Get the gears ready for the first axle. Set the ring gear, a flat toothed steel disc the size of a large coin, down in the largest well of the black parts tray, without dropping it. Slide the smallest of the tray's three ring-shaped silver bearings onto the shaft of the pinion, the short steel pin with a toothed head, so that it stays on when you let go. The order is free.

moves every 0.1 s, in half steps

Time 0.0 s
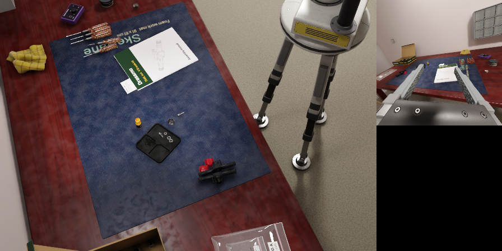C558 R531797613422507438442531575080e586708645

hold
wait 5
R496502492501500498460
R490504480501502496460
R481508459502504494460
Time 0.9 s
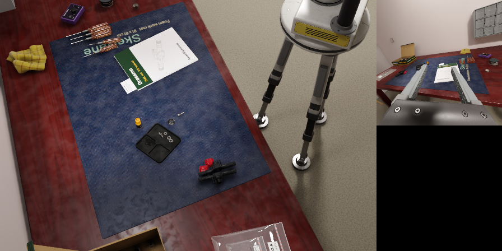C558 R530798610422509438443532576056e585708644

R472510443505504493473
R462516423506504489500
R455518407507506486500
R451520401507508486500
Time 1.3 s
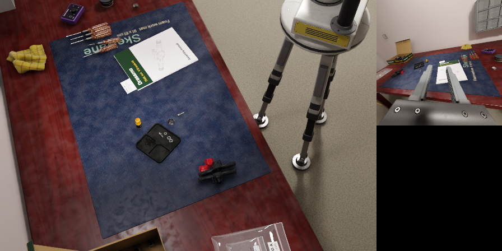C558 R523801597421516441448533579036e579705638

R451520399508508484500
R453520400508508484500
R451520399510508484500
R450522403509508486500
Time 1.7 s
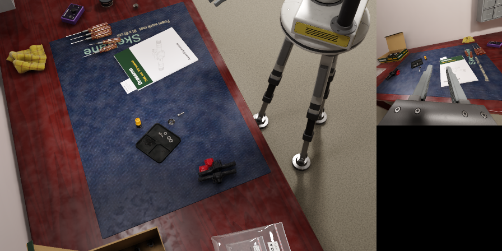C558 R513805576420527447456533583036e568703627

R451522401507508486500
R454520403507508486500
R454518403507508486500
R452518404512508485500
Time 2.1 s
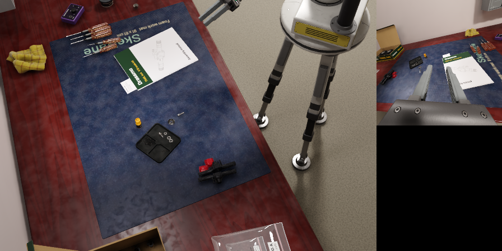C558 R502809554421539453464533587036e557703611

R453520406514508486500e471488392
R468520429512506490500e482482372
R481512457506504494500e498476357
R488508479506504496500e514476348
